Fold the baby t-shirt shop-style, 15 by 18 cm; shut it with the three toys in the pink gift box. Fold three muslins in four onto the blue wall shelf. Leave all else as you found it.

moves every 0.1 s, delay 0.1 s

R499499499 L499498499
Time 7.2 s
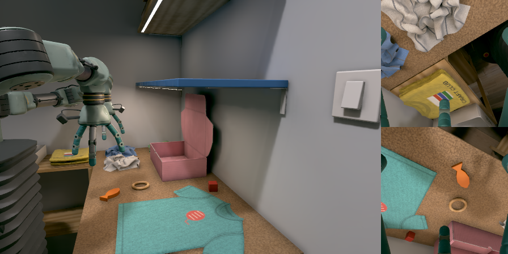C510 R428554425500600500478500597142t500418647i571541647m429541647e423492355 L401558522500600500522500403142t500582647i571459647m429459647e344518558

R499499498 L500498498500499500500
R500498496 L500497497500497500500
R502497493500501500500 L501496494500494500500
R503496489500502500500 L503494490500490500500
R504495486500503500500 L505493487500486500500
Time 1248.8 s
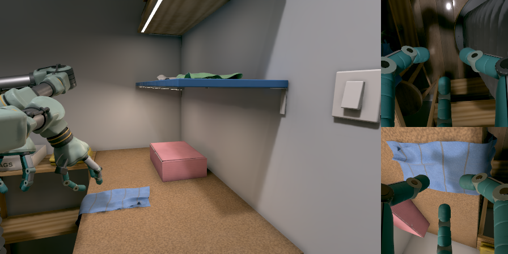C510 R418574419530589534410515541044t500470647i526515647m474515647e404521328 L370574408508597477424492436044t500530647i526485647m474485647e362496487

B459499499
B471500499
B485500500
hold
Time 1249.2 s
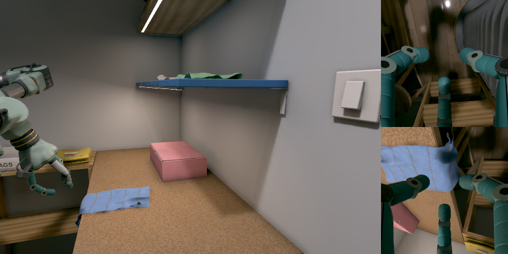C510 R404574414531589534410515541044t500470647i526515647m474515647e392521324 L355574403508597477423492436044t500530647i526485647m474485647e351496483

hold
hold
hold
hold
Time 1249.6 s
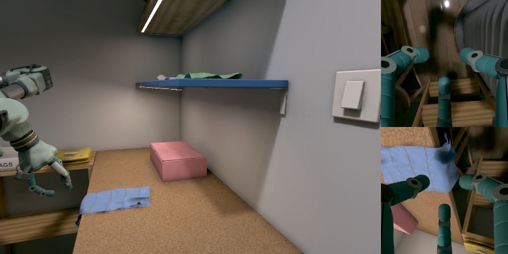C510 R404575414530589534410515541044t500470647i526515647m474515647e392521324 L356575403508597477424491436044t500530647i526485647m474485647e350496483

hold
hold
hold
hold
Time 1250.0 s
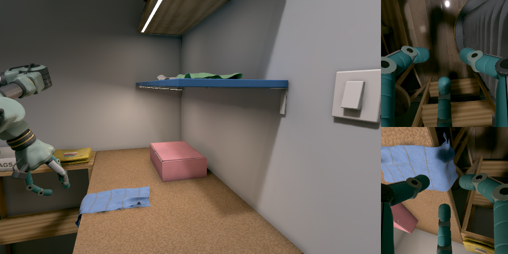C510 R403574414530589534410515541044t500470647i526515647m474515647e391521324 L355574403508597477423492436044t500530647i526485647m474485647e350496483

hold
hold
R498498500500499499500 L499498501
R499498500500497498500t500499500i501501500m499501500 L500498502500499499500
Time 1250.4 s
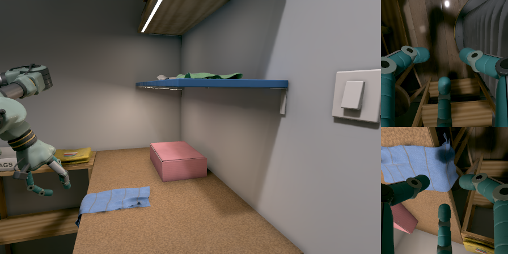C510 R403574414530589534410515541044t500470647i526515647m474515647e392521324 L355575403508597477424491436044t500530647i526485647m474485647e350496483

R499498500499494497500 L502498504499497498500
R499497501499491496500t500498500i502501500m498501500 L503498505499496498500
R499497501498488495500 L504497507498495497500
R499497501498487494500t500498500i502501500m498501500 L505496508498494497500t500501500i500499500m499499500
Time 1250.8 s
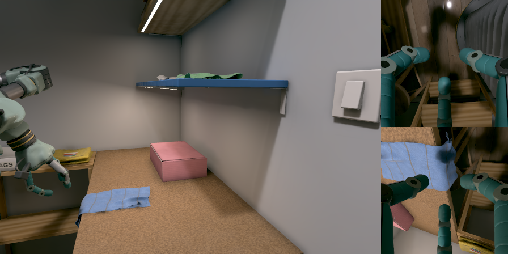C510 R403574414531588536407519532047t500469647i527516647m473516647e391520323 L356574405511597477426492433044t500530647i526485647m474485647e348496485

R499497501498486493500 L505496509498494496500
R499496501499486493500t500498500i502501500m498501500 L505496509498494496500
R499496501498486493500 L505496509498494496500
R499496501498486493500t500498500i502501500m498501500 L505496508497494497500i501500500
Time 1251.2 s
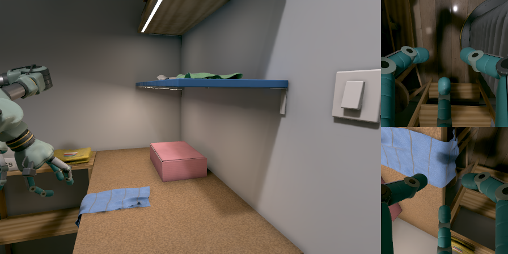C510 R403573414531587539405527517050t500467647i529516647m471517647e391519321 L359573407517595475430494429045t500531647i526485647m473484647e346496489

R499496501498486492500t500498500 L506496508497494497500
R499497501498486492500t500498500i502501500m498501500 L506497509497494497500
R499497501498486492500t500498500 L505497509498495496500
R499497501498487492500t500498500i502501500m498501500 L505496508498495496500t500501500m499500500
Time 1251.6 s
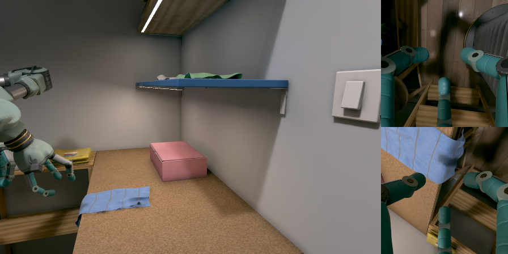C510 R403572415532584543407536498055t500465647i531518647m469518647e391517320 L361572411523594473436494423046t500531647i527485647m473484647e344497493

R499496501498487492500 L505496508498494497500
R499496500498487492500t500498500i502501500m498501500 L506496508497494497500
R499496500498487492500e500493495 L505497509497494497500
R499497501498487492500t500498500i502501500m498501500 L505496509497494497500i501499500
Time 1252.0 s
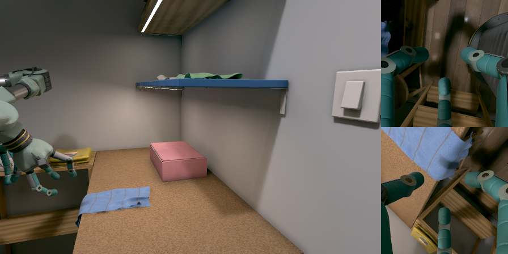C510 R404571415533582547414547479060t500462647i533519647m467519647e391515318 L364571414529591472442494419047t500532647i527484647m473484647e340499499

R499497501498487491500 L505496508497494497500
R499496501498487491500t500498500i502501500m498501500 L506495508497495496500
R499497500498487491500 L506497508496495496500
R498497501498487491500t500498500i502501500m498501500 L506497508496494497500t500501500m499499500
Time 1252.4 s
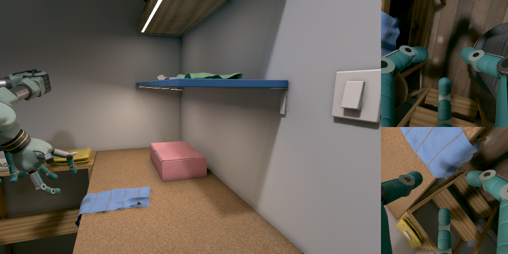C510 R404571416534580550424554465063t500461647i534519647m466520647e391514317 L367570417535589471448493415048t500532647i528484647m472484647e337500502

R499496501498487491500t500498500 L506496509496494497500
R499496501498487491500t500497500i502502500m498501500 L505496509497495497500
R499497501498488491500t500498500 L505497508497495497500
R499497501498488491500t500498500i502502500m498501500 L505496508497495497500t500501500i501500500
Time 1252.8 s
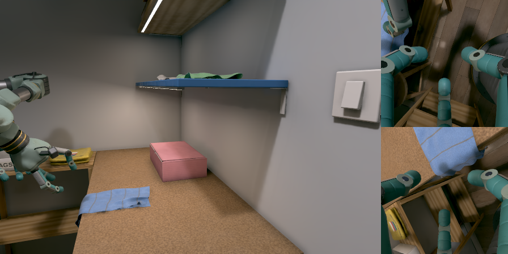C510 R404570416534577554438561451067t500458647i536521647m464521647e390512316 L370569421540586469454490412049t500533647i528484647m472484647e334503506

R499497501498488490500 L506496508496494497500
R499496500498488490500t500498500i502501500m498501500e500493498 L506496508496495496500
R499496500497488490500 L505497508496495496500
R499496501497488490500t500497500i502501500m497502500 L505496508496495497500m499500500
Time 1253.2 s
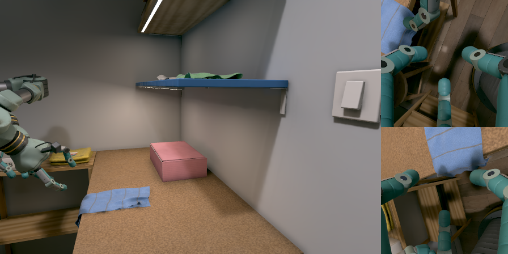C510 R404569417535575557455566441071t500456647i538522647m463522647e390511315 L372568424546583468460488409050t500533647i529484647m472483647e330505509

R498499501497488490500t500498500 L505497509496495497500
R499497501498488490500t500498500i502501500 L506496508496495497500
R499496500498488490500 L506497508496495497500
R499496500498488489500t500498500i502501500m498501500 L506496508495495497500t500501500i501499500
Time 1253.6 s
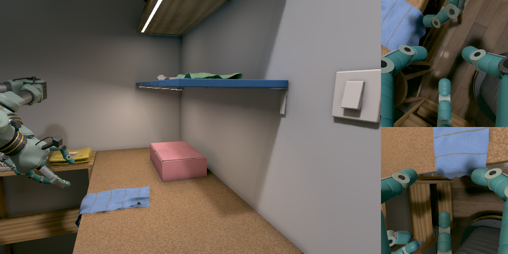C510 R404568417535572560477569432076t500454647i540523647m460523647e390508314 L375566427552579467466484408051t500533647i529484647m471483647e326508514

R499497500498489489500 L506496508495495497500
R499497501498489489500t500497500i503501500m498501500 L505496508495495497500
R499497501497489489500t500498500 L505496508496495497500
R499496501497489489500t500498500i503501500m498501500 L505497508496495497500m499499500
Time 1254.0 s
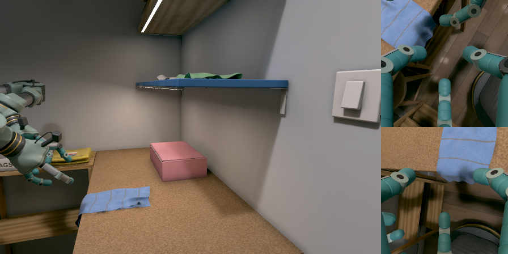C510 R404567417536569563495569428080t500452647i541524647m458524647e390508313 L378565430556575466470479407052t500534647i529483647m471483647e323511516

R499497500497489489500e500492501 L506497508495495497500
R499496501498489489500t500498500i502501500m497501500 L506496508495496497500
R499497500498490489500 L506496508495496497500
R499497501497490489500t500497500i502501500m498501500 L506496508495496497500t500501500i501500500
